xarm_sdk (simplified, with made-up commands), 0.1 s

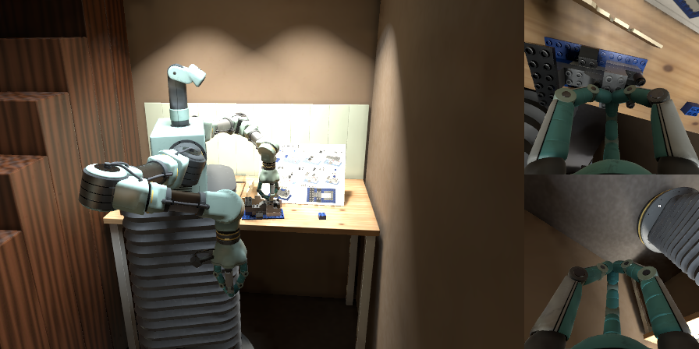R 147 -519 170, 1 0 -100, 14 99 0, 0, tips 0 -6 146, 7 6 146, -6 6 147. L 374 253 78, 1 0 -100, 81 59 0, 0, tips 0 8 133, 8 -4 133, -6 -3 133. Base. Camera 107 -1402 810, 13 93 -34, 99 -14 -1
right.set_servo_cartesian([147.5, -518.7, 169.7, -179.8, 0.5, 172.1])
right.set_gripper_position(0)
right.move_thumb(0.0, -5.7, 146.4)
right.move_index(7.0, 5.8, 146.2)
right.move_middle(-6.2, 5.7, 146.8)
left.set_servo_cartesian([374.2, 253.3, 77.8, 179.8, 0.5, 126.1])
left.set_gripper_position(0)
left.move_thumb(0.0, 8.3, 132.6)
left.move_index(7.6, -4.0, 132.7)
left.move_middle(-5.9, -3.4, 132.8)
base.move(0.0, 0.0, 0.0)

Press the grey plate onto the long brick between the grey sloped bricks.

right.set_servo_cartesian([148.1, -518.8, 169.6, -179.7, 0.4, 172.1])
right.move_thumb(0.0, -2.5, 144.7)
right.move_index(2.3, 4.1, 144.1)
right.move_middle(-1.9, 2.5, 144.5)
left.set_servo_cartesian([372.6, 253.2, 55.4, 180.1, 0.2, 126.1])
left.move_thumb(0.0, -4.7, 122.6)
left.move_index(-11.4, 6.0, 116.7)
left.move_middle(12.1, 6.6, 116.8)
base.move(-0.1, 0.0, 0.0)
